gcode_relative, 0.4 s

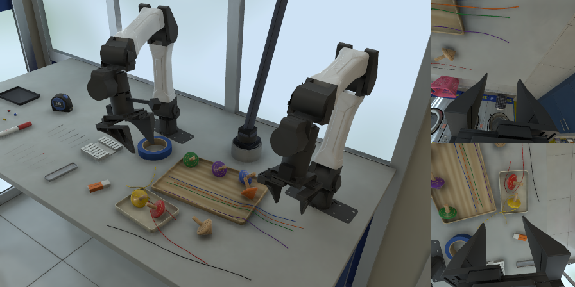R 342 -111 159, 12 30 -95, 98 12 16, 75. L 280 310 146, 31 3 -95, -6 100 1, 61. Camera 933 603 750, -66 -52 -54, -63 78 2

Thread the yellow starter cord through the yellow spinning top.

M2
